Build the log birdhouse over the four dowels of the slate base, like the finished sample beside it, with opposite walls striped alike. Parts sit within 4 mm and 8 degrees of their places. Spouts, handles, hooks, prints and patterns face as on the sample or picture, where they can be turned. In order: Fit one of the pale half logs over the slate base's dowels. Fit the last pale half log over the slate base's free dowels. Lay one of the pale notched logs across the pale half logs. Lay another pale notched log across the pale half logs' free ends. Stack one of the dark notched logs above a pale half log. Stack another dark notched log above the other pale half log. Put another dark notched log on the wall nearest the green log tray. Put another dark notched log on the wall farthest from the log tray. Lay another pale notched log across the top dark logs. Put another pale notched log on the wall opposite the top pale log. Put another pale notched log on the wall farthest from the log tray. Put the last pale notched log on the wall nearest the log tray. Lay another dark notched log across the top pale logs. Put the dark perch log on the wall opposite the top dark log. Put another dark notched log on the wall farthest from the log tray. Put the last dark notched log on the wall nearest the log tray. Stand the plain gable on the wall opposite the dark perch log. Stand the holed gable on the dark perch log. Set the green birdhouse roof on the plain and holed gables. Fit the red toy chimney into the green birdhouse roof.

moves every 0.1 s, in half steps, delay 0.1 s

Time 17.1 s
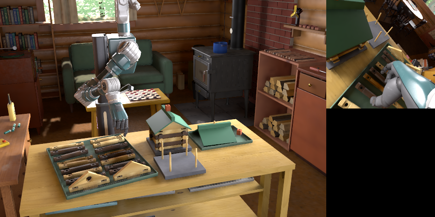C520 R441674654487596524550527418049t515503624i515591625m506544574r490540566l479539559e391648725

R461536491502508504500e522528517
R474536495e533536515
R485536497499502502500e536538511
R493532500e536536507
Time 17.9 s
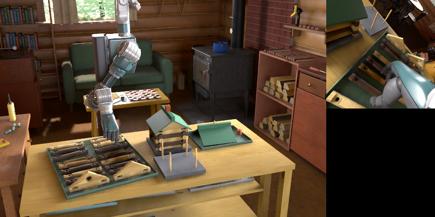C520 R434684652486596525546529416049t515503624i515591625m506544574r490540566l479539559e401659731

hold
Re517510489
Re545530489
Re568542487
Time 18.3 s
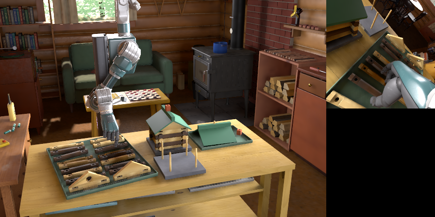C520 R434684652486596525546529416049t515503624i515591625m506544574r490540566l479539559e403660731

R502500501e576542485
Re579536482
Re580532480
Re580528476
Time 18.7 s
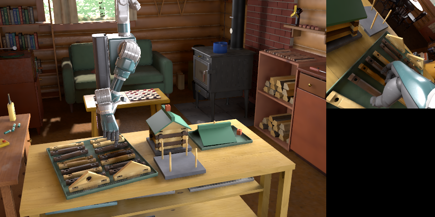C520 R434684652486596525547529416049t515503624i515591625m506544574r490540566l479539559e418669730

R501498503501502503500e580522473
Re578516472
R501506503500502500500e559510479
R499520502501502498500e530504491
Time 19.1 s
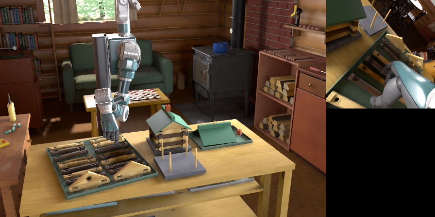C520 R434684652486596526546529416049t515503624i515591625m506544574r490540566l479539559e435675727

R497528501
R499532502
R504526498500500500500
R508514491
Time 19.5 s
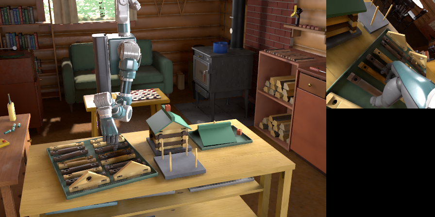C520 R434690652487595527545530416049t515503624i515591625m506544575r490540566l479539559e439676728

R514506483
R516502479
R515500477
R514500478
